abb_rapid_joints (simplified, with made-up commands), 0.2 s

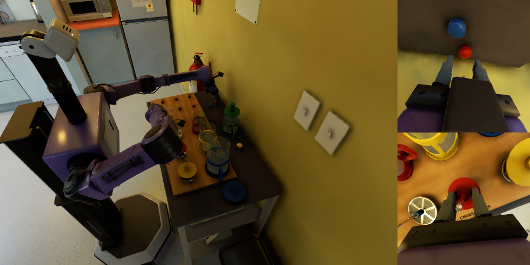R joints 121 12 67 118 66 86 92, 398 7 75, 34 -9 -94, -26 -97 0, 35. L joints 74 35 119 49 -92 -85 -145, 735 364 40, 41 0 -91, -1 100 0, 44. Torso joints 666. Base. Camera 322 -675 818, 18 69 -70, 96 -29 -3
T_ROB_R: MoveAbsJ [120.8,12.1,67.5,118.0,66.4,86.0,92.1], v10, fine, tool0;
T_ROB_R: g_MoveTo 34.7;
T_ROB_L: MoveAbsJ [73.9,34.9,118.7,48.7,-92.3,-85.0,-144.9], v10, fine, tool0;
T_ROB_L: g_MoveTo 43.6;
Set_torso [666.4];
Set_base [0.0,0.0,0.0];

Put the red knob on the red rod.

T_ROB_R: MoveAbsJ [124.1,13.7,70.3,117.6,69.9,88.8,88.1], v100, fine, tool0;
T_ROB_L: MoveAbsJ [72.8,34.6,117.9,48.0,-93.0,-82.7,-145.9], v60, fine, tool0;
Set_base [0.1,0.0,0.0];
